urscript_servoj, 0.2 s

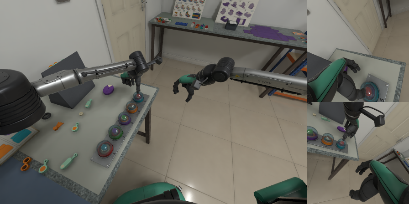R joints 83 80 -88 119 -111 45 -159, 480 -261 88, 0 0 -100, 91 42 0, 55, tips 15 12 125, 24 82 126, 6 82 125, -10 40 66, -21 39 60. L joints 90 3 -96 66 50 -79 90, 607 -48 68, -2 -1 -100, -94 -34 3, 56, tips 14 -11 124, 24 -82 126, 7 -82 126, -10 -41 66, -22 -39 59. Torso joints 241. Base. Head -14 42. Camera 134 -20 489, 63 -18 -76, -24 -97 3
servoj([1.4429, 1.3927, -1.5299, 2.0764, -1.9348, 0.7891, -2.7680]) # right
rq_move(109) # right
set_thumb([0.015, 0.012, 0.125]) # right
set_index([0.024, 0.082, 0.126]) # right
set_middle([0.006, 0.082, 0.125]) # right
set_ring([-0.010, 0.040, 0.066]) # right
set_little([-0.021, 0.039, 0.060]) # right
servoj([1.5751, 0.0562, -1.6831, 1.1498, 0.8762, -1.3722, 1.5652]) # left
rq_move(106) # left
set_thumb([0.014, -0.011, 0.124]) # left
set_index([0.024, -0.082, 0.126]) # left
set_middle([0.007, -0.082, 0.126]) # left
set_ring([-0.010, -0.041, 0.066]) # left
set_little([-0.022, -0.039, 0.059]) # left
set_torso([0.241])
set_base([0.000, 0.000, 0.0000])
set_head([-0.2449, 0.7343])

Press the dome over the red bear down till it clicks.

servoj([1.4445, 1.3938, -1.5286, 2.0773, -1.9329, 0.7906, -2.7690]) # right
rq_move(108) # right
set_ring([-0.010, 0.040, 0.065]) # right
set_little([-0.021, 0.039, 0.059]) # right
servoj([1.5802, 0.0595, -1.6911, 1.1694, 0.8543, -1.3827, 1.5852]) # left
rq_move(111) # left
set_thumb([0.016, -0.013, 0.125]) # left
set_ring([-0.010, -0.041, 0.065]) # left
set_little([-0.021, -0.039, 0.060]) # left
set_base([0.000, 0.000, -0.0001])
